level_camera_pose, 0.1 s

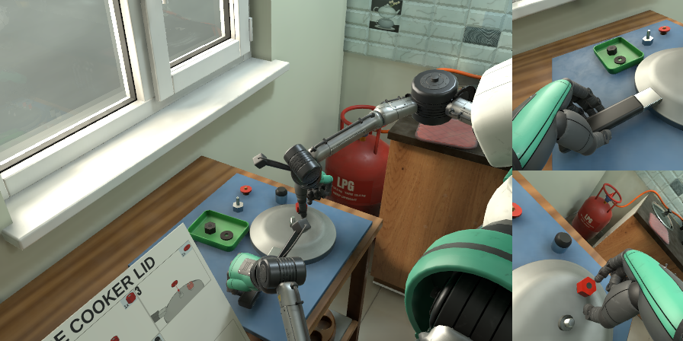R 106 749 944, 1 100 0, 36 0 93, 24, tips 15 20 124, 15 74 126, 7 44 74, -10 40 66, -21 40 59. L -16 774 725, 19 91 37, 85 4 -53, 26, tips 16 -25 124, 22 -67 126, 4 -65 125, -13 -64 121, -28 -63 109. Base. Camera 819, -1 56 83, 100 3 0
R526687486501600500536500593024t500500500i500500500m500500500r500500500l500500500 L496694431519591537585504447026t500500500i500500500m500500500r500500500l500500500 B500500500

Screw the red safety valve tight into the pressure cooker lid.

R524687487501600500527500596024l500500499 L496694431519591537584504446011t496469488i499518495m500509497r500502499l500501500
